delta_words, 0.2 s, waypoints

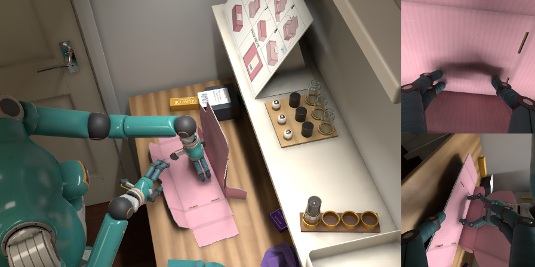R -220 1492 994, 43 47 77, 23 -88 41, 81, tips 0 -50 145, 12 48 147, -12 48 146. L -99 1575 1092, 14 99 3, -36 2 93, 87, tips 0 52 146, 12 -54 147, -12 -50 147. Base. Camera 1595, -5 79 62, 100 6 0

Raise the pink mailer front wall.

R right 12 up 9 away 6 tipaway 1 tipright 2 close 15t500514500i500500500m500500500 L left 7 down 22 away 1 tipaway 1 tipleft 2 close 15t500494500i500504500m500504500 B500500500
